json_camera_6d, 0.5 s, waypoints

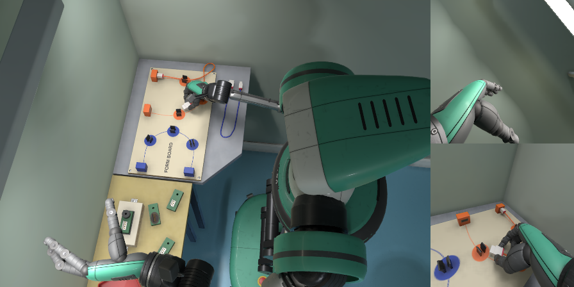R -96 -146 1601, -31 52 79, -45 -82 36, 6, tips 16 32 124, 17 63 125, 7 45 63, -10 43 56, -22 42 51. L -232 140 757, -58 -74 34, 81 -54 20, 96, tips 15 12 123, 21 -106 124, 4 -106 125, -13 -107 122, -28 -104 102. Base. Camera 1440, -4 -40 -91
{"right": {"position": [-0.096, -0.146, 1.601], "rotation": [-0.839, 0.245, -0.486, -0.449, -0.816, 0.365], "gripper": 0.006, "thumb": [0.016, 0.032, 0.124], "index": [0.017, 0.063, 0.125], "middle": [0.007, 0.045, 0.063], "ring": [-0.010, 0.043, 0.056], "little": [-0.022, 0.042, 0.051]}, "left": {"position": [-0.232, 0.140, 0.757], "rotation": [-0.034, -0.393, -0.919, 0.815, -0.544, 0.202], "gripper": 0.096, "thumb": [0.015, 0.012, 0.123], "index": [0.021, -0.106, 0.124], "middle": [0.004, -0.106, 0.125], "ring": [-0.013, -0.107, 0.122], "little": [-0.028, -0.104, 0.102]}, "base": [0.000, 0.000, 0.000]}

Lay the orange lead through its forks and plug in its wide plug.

{"right": {"position": [-0.157, -0.152, 1.593], "rotation": [-0.944, -0.151, -0.295, 0.029, -0.925, 0.379], "gripper": 0.000, "thumb": [0.020, 0.063, 0.111], "index": [0.021, 0.033, 0.111], "middle": [0.007, 0.045, 0.063], "ring": [-0.010, 0.043, 0.056], "little": [-0.022, 0.042, 0.050]}, "left": {"position": [-0.232, 0.140, 0.757], "rotation": [-0.034, -0.393, -0.919, 0.815, -0.543, 0.202], "gripper": 0.096, "thumb": [0.015, 0.012, 0.123], "index": [0.021, -0.106, 0.124], "middle": [0.004, -0.106, 0.125], "ring": [-0.013, -0.107, 0.122], "little": [-0.028, -0.104, 0.102]}, "base": [0.000, 0.000, 0.000]}
